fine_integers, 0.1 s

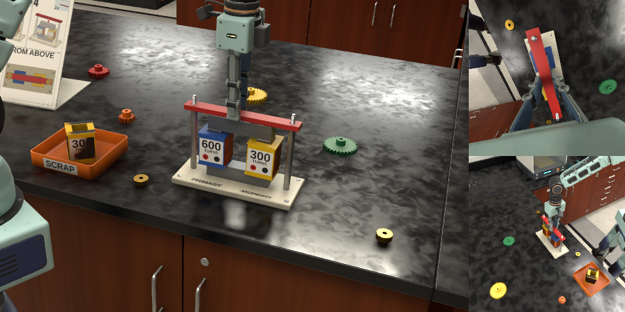R 552 21 171, 0 -1 -100, 89 47 0, 25. Base. Camera -178 -747 649, 60 64 -48, 74 -67 5
55152,2138,17113,16225,26859,-61,2508,0,0,0

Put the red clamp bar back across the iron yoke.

55053,2134,16914,16223,26856,-53,4629,-12,-5,0
